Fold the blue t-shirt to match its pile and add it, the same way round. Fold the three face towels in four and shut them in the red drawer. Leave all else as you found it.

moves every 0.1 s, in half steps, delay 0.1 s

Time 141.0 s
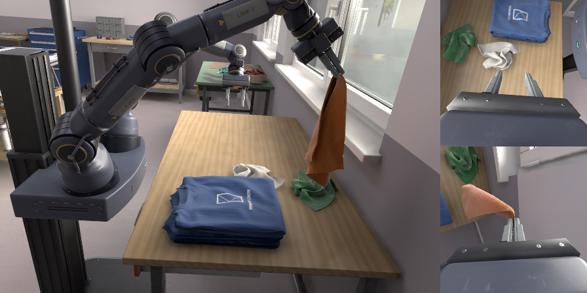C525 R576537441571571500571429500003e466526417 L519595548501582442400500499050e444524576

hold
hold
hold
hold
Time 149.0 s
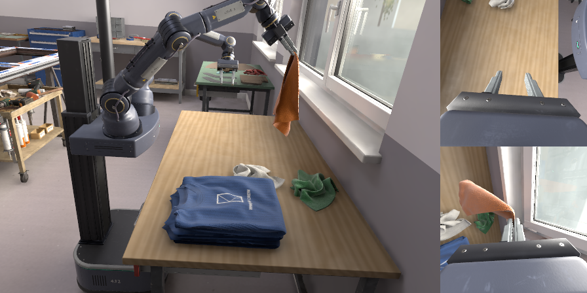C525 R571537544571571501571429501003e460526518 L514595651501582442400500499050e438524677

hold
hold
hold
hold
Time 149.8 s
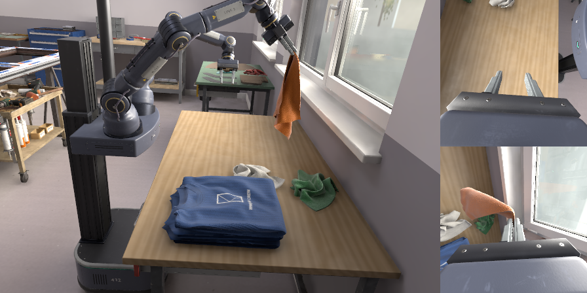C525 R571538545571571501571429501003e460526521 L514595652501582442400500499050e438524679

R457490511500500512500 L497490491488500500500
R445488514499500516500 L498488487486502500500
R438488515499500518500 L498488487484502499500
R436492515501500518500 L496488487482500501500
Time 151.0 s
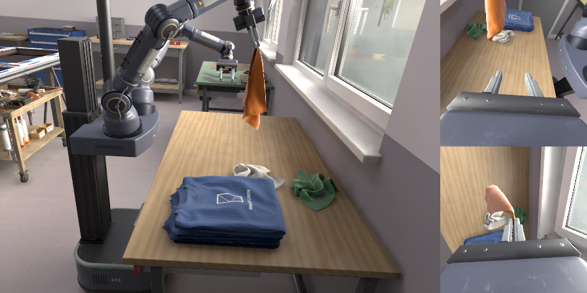C525 R535536556539592507592461499003e450518520 L513588645501556417400500499050e438529685

R436508519511498520500 L492486486484500499500
R438510519511496520500 L492486486484500499500
R447508515509496518500 L492490488486500500500
R462506509506498513500 L493494493490500500500
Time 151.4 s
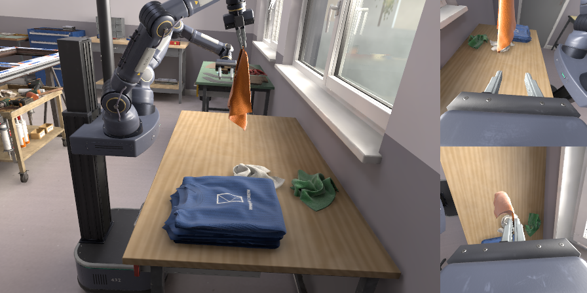C525 R522538561525596515597475499003e446516517 L511585643500546411400500499050e438531687

R479504504505500507500 L495496495494500499500
R492500501
hold
hold
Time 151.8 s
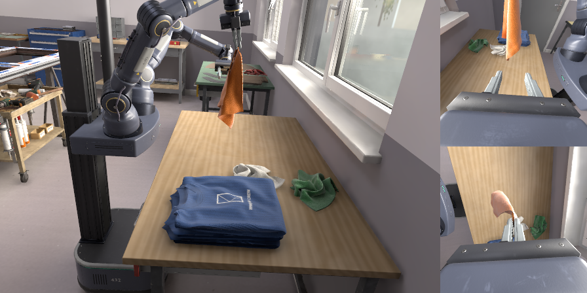C525 R519538562521596517598479498003e445515516 L511585642501542409400500499050e438531687

hold
hold
hold
hold
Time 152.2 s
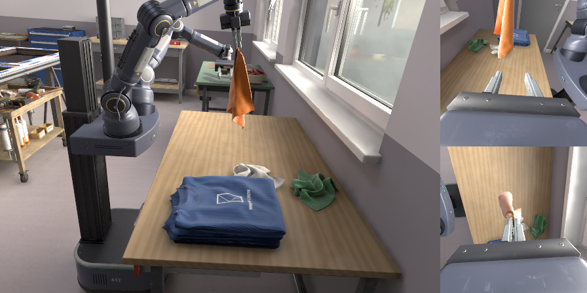C525 R519538562521596517598479499003e445515516 L511585642501542409400500499050e438531687

hold
hold
hold
hold
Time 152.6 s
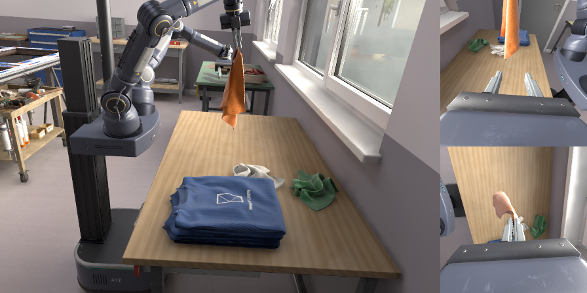C525 R519538562521596517598479499003e445515516 L511585642501542409400500499050e438531687

hold
hold
hold
hold
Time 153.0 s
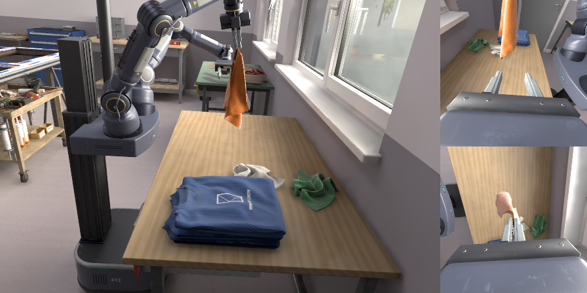C525 R519538562521596517598479499003e445515516 L511585642501542409400500499050e438531687

hold
hold
hold
hold
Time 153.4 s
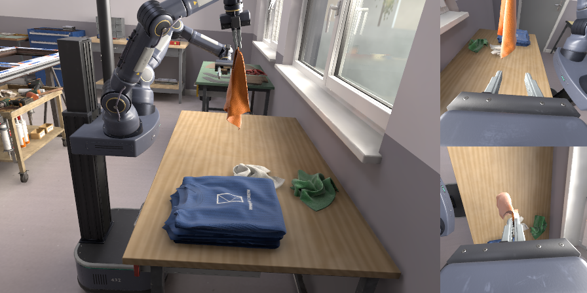C525 R519538562521596517598479499003e445515516 L511585642501542409400500499050e438531687

hold
hold
hold
hold
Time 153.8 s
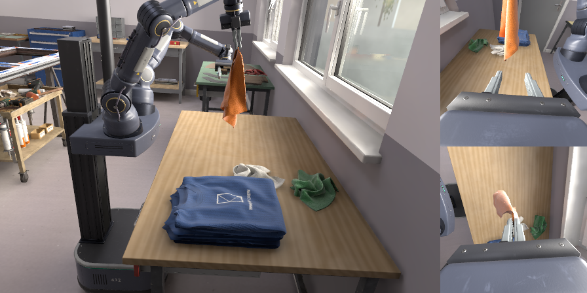C525 R519538562521596517598479499003e445515516 L511585642501542409400500499050e438531687

hold
hold
hold
hold
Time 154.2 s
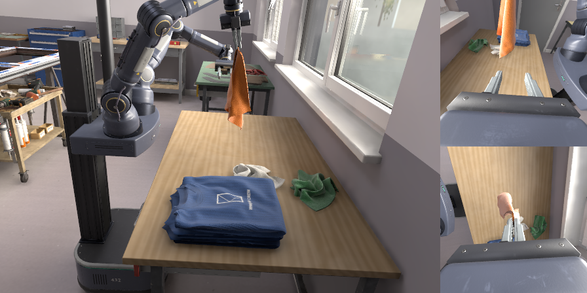C525 R519538562521596517598479499003e445515516 L511585642501542409400500499050e438531687

hold
hold
hold
hold
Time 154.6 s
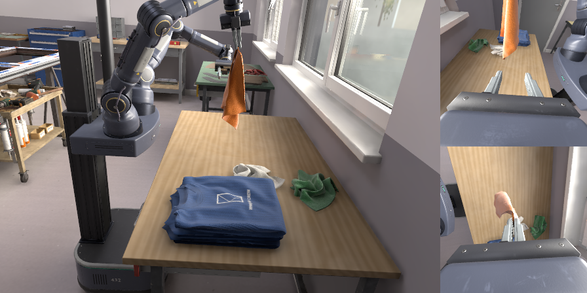C525 R519538562521596517598479499003e445515516 L511585642501542409400500499050e438531687

hold
hold
hold
hold
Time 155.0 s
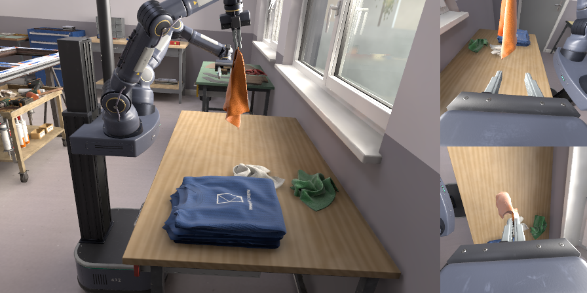C525 R519538562521596517598479499003e445515516 L511585642501542409400500499050e438531687

hold
hold
hold
hold
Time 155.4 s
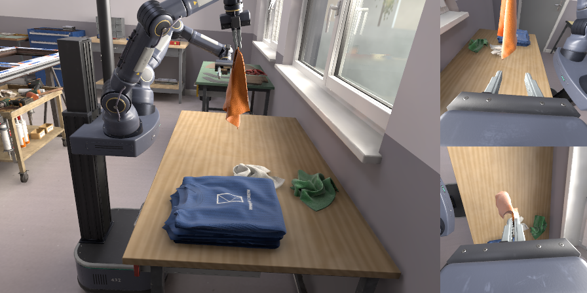C525 R519538562521596517598479499003e445515516 L511585642501542409400500499050e438531687

hold
hold
hold
hold
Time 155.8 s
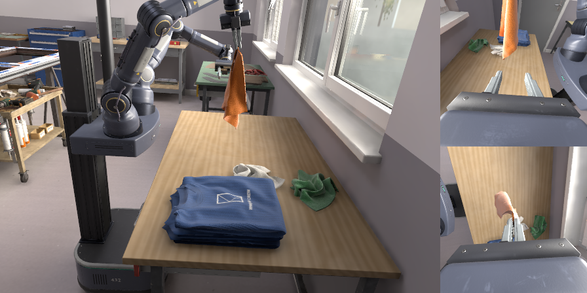C525 R519538562521596517598479499003e445515516 L511585642501542409400500499050e438531687

hold
hold
hold
hold
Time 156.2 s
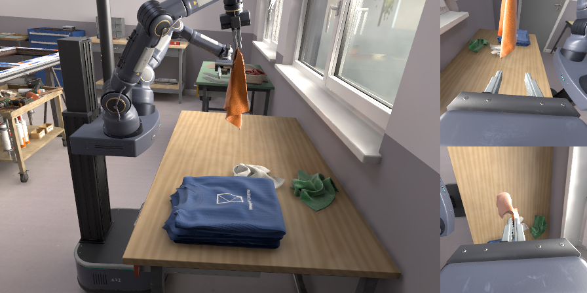C525 R519538562521596517598479499003e445515516 L511585642501542409400500499050e438531687

hold
hold
hold
hold
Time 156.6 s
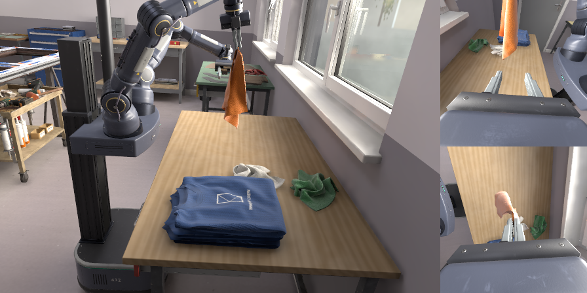C525 R519538562521596517598479499003e445515516 L511585642501542409400500499050e438531687

hold
hold
hold
hold
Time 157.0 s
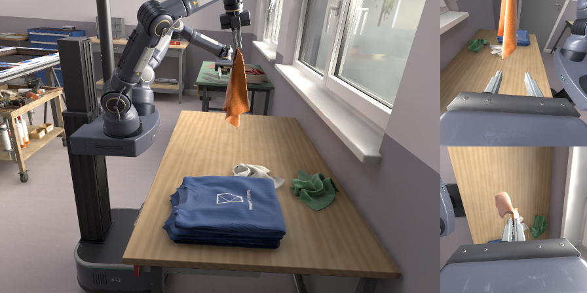C525 R519538562521596517598479499003e445515516 L511585642501542409400500499050e438531687

hold
hold
hold
hold
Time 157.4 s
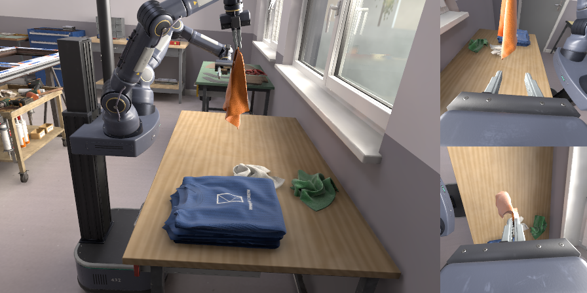C525 R519538562521596517598479499003e445515516 L511585642501542409400500499050e438531687

hold
hold
hold
hold
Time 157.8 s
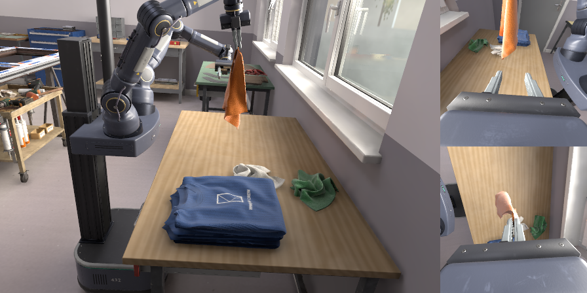C525 R519538562521596517598479499003e445515516 L511585642501542409400500499050e438531687

hold
hold
hold
hold
